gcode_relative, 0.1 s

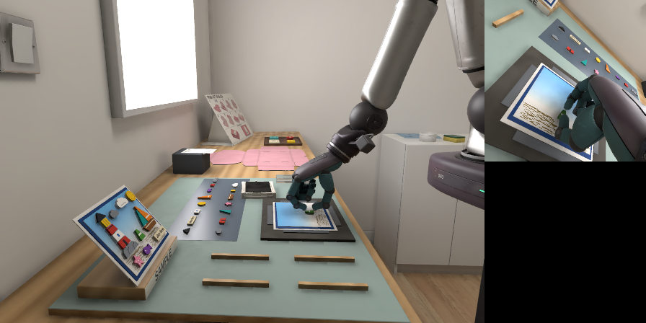R 439 -78 849, 3 -1 -100, 96 -26 3, 2, tips 18 34 106, 18 60 108, 7 43 74, -9 40 66, -22 39 59. Base. Camera 703 597 1123, -16 -96 -22, -99 17 -2

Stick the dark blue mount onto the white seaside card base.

G91 G1 X0.0 Y0.0 Z-0.8 A0.0 B0.0 C0.0 S2.9
M100 (thumb) 0.0 -2.7 -0.9
